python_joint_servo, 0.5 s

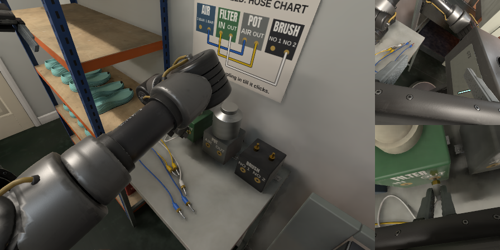R joints 103 19 -125 99 -63 -23 9, 624 -225 58, 49 -18 -85, -35 -94 0, 14. L joints 94 38 -33 128 -64 41 -53, 319 76 463, -24 -83 -50, -96 13 24, 110. Torso joints 780. Camera 82 -489 631, 69 31 -66, 43 -90 2
right.servo_j([1.799, 0.337, -2.186, 1.731, -1.094, -0.407, 0.159])
right.gripper.move(0.014)
left.servo_j([1.633, 0.657, -0.573, 2.225, -1.113, 0.718, -0.918])
left.gripper.move(0.110)
torso.move(0.780)

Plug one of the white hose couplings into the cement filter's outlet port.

right.servo_j([1.789, 0.338, -2.193, 1.690, -1.071, -0.422, 0.119])
right.gripper.move(0.000)
left.servo_j([1.632, 0.654, -0.581, 2.215, -1.117, 0.717, -0.931])
